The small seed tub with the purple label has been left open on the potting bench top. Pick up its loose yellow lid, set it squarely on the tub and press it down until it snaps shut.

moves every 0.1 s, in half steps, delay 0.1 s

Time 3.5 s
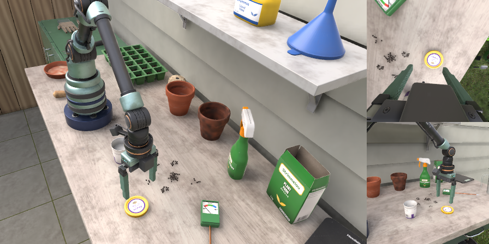C538 R481658373500600500428500430080

R501540483498520499500
R501526492498516499500
R502514496500510500500
R500506500500504500500
hold
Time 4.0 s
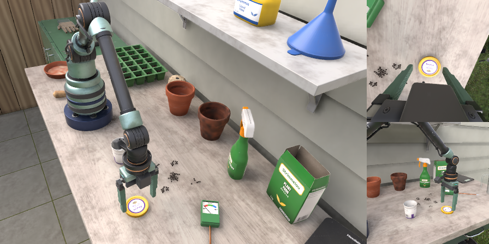C538 R481666369500600500419500442080

hold
hold
R496506500
R492512499
R492516499
R494518500
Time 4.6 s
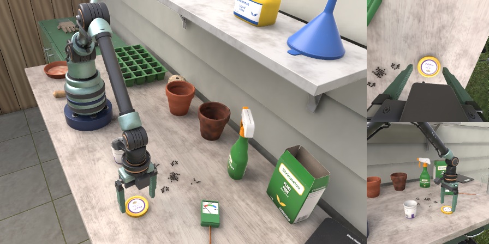C538 R480667369500600500419500442080

R497518501
R500514500
R500510500
hold
hold
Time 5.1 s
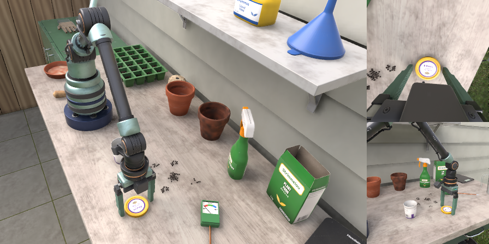C538 R479671369500600500419500442080

R500500500500500500482
hold
hold
hold
hold
hold
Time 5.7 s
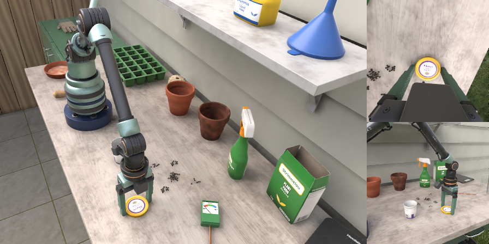C538 R479671369500600500419500442069

R500486500502500501490
R498466504504500502500
R497440512506500502500
R493420523507500503500
R489418543507500505500
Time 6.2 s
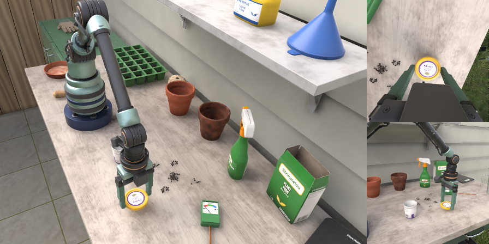C538 R479662371499600503419500442069

R482428564507500505500
R477448581507500505500
R473468593507500505500
R472484594505500504500
R473496586505500504500
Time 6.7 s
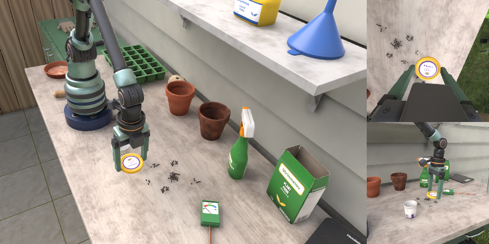C538 R473647391495600507419500442069

R477502571507500505500
R482504555507500505500
R487502538505500504500
R493500523503500503500
hold
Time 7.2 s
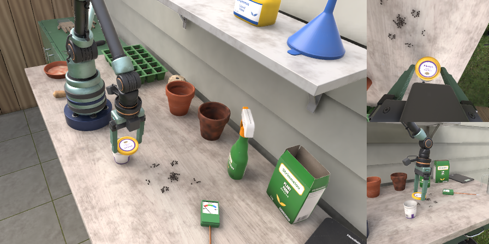C538 R468647407492599511419500442069

R498502504
hold
R500500500
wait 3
R488510512
R477520525
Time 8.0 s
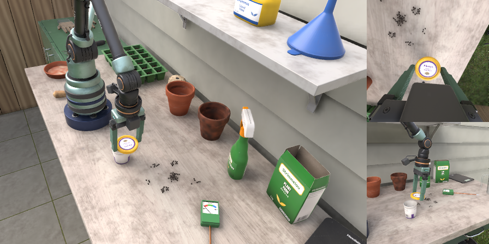C538 R468648407491599512419500442069

R476522527500500500500
R485518522
R489514517
R490508513
R491504511
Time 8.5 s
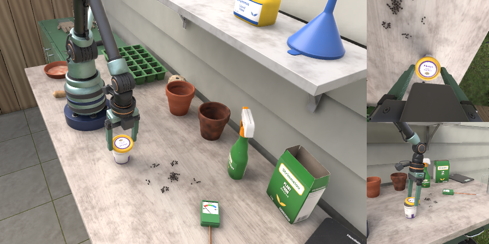C538 R463653413492599512419500442069

R494502510
R495502507498500499500
R498502504495500496500
R498504504490500494500
R499504502489500491500
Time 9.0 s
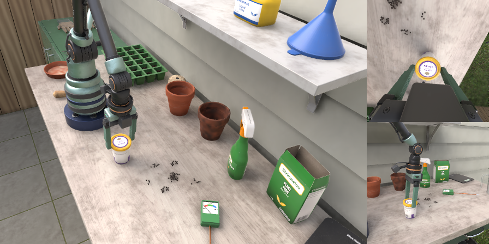C538 R462653416493599510419500442069

R498504499489500491500
R500504500490500492500
R500504500493500495500
R501504498
R501504498498500499500
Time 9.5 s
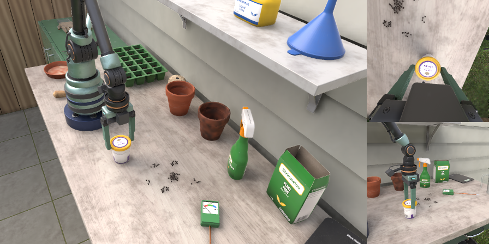C538 R462655416500600501419500442069

hold
hold
hold
hold
R500500500500500500510
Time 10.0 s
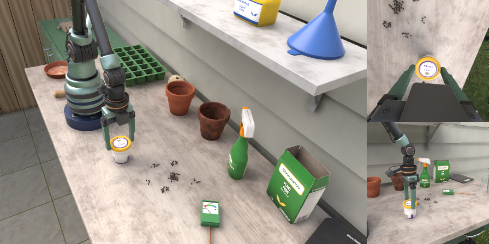C538 R462655416500600500419500442069

R500500500500500500509
hold
hold
hold
hold
R500494500
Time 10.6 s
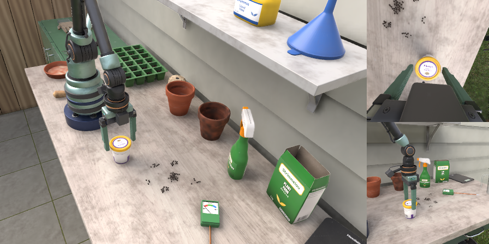C538 R462655415500600500419500442078

R500482500
R501478498
R501486498
R501494498
hold
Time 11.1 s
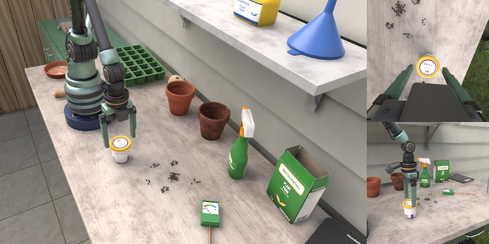C538 R462652415500600500419500442078

hold
R500500500500500500460
R500500500500500500460
R500500500500500500460
R500500500500500500485
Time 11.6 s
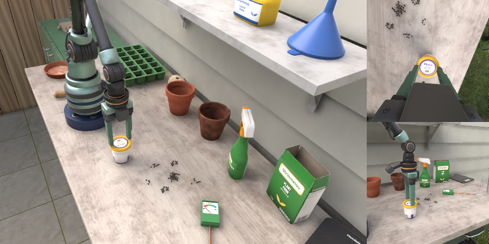C538 R462651415500600500419500442038

R500502500
R499508502
R499514502
R499516502
R499518502
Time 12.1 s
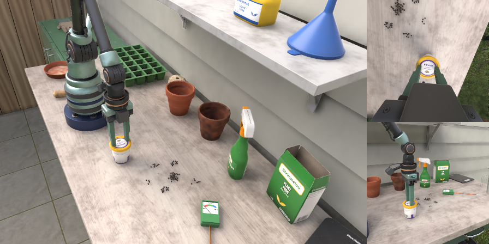C538 R462653415500600500419500442034

R499522502
R498528504
R498530504
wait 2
R499516502
R500500500
R500484500
R501466498500500500540
R501454498500500500540
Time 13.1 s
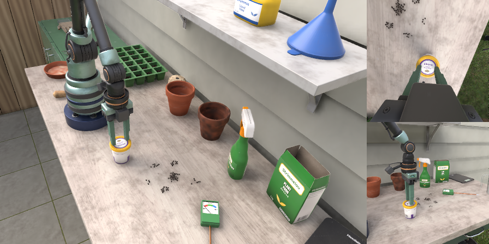C538 R462651416500600500419500442034

R500450500500500500539
R500460500
R500472500
R500486500
hold
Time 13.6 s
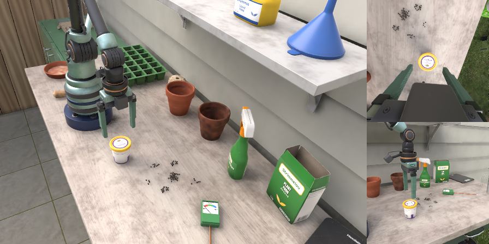C538 R462641415500600500419500442080

hold
hold
hold
hold
hold
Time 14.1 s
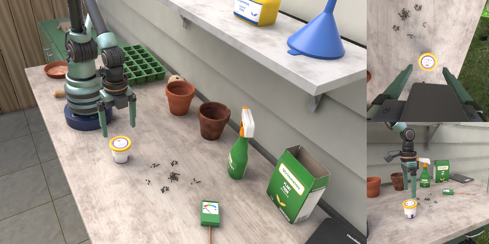C538 R462641415500600500419500442080

hold
hold
hold
